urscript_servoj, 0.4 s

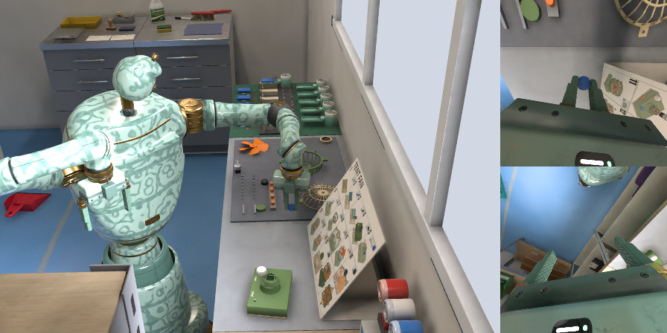R joints 147 61 -103 125 -101 123 -159, 379 -259 277, 0 0 -100, 0 100 0, 110. L joints 97 55 -82 101 125 -115 27, 526 299 99, 0 1 -100, 84 55 0, 21. Torso joints 229. Base. Camera 1520 -798 1113, -63 59 -50, 69 72 -3
servoj([2.5661, 1.0643, -1.8045, 2.1734, -1.7619, 2.1515, -2.7774]) # right
rq_move(0) # right
servoj([1.6932, 0.9600, -1.4324, 1.7553, 2.1843, -2.0095, 0.4642]) # left
rq_move(207) # left
set_torso([0.229])
set_base([0.000, 0.000, 0.0000])

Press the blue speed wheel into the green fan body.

servoj([2.5654, 1.0665, -1.8068, 2.1715, -1.7639, 2.1515, -2.7817]) # right
servoj([1.6924, 0.9584, -1.4331, 1.7540, 2.1830, -2.0094, 0.4645]) # left
rq_move(255) # left
set_base([0.014, -0.033, 0.0408])
